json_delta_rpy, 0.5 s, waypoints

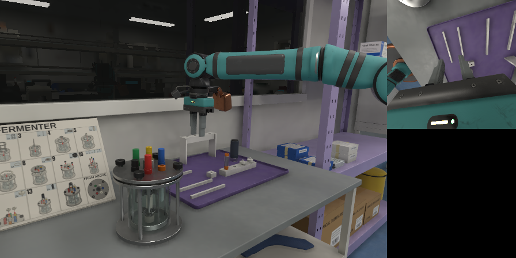R 716 266 1030, 0 1 -100, 100 1 0, 34. Base. Camera 18 842 1212, 77 -61 -19, -62 -78 2

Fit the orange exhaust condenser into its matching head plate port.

{"arm": {"position": {"x": 54.2, "y": -174.1, "z": -50.3}, "rotation": {"roll": -0.5, "pitch": -0.2, "yaw": 0.9}, "grip": 0.30}, "base": {"forward": 0.0, "left": -0.1, "turn_left": 0.0}}
